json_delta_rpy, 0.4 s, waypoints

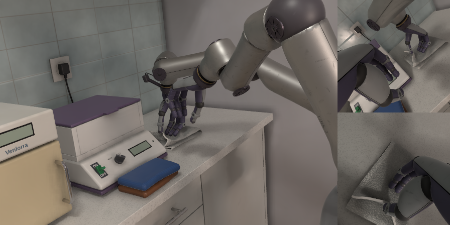R 676 -293 926, 22 43 -88, -20 -86 -47, 34, tips 16 26 137, 25 76 138, 6 76 137, -14 76 134. L 503 -99 1048, 23 -12 -97, -86 44 -26, 26, tips 17 -30 136, 24 -73 138, 5 -73 137, -14 -74 133. Camera 104 892 1368, 40 -87 -27, -91 -39 -10

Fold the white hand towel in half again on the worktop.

{"right": {"position": {"x": -0.6, "y": -0.3, "z": 17.5}, "grip": 0.31, "thumb": {"thumb_x": 0.2, "thumb_y": 0.9, "thumb_z": 0.0}, "index": {"index_x": -0.5, "index_y": -0.3, "index_z": 0.1}, "middle": {"middle_x": 0.0, "middle_y": 0.8, "middle_z": 0.1}, "ring": {"ring_x": -0.4, "ring_y": 0.7, "ring_z": 0.0}}, "left": {"position": {"x": 0.0, "y": -0.1, "z": 0.0}, "thumb": {"thumb_x": -0.1, "thumb_y": 0.1, "thumb_z": 0.0}, "index": {"index_x": 0.5, "index_y": -0.2, "index_z": -0.6}, "middle": {"middle_x": 0.0, "middle_y": -0.1, "middle_z": 0.0}, "ring": {"ring_x": -0.3, "ring_y": 0.0, "ring_z": 0.0}}}
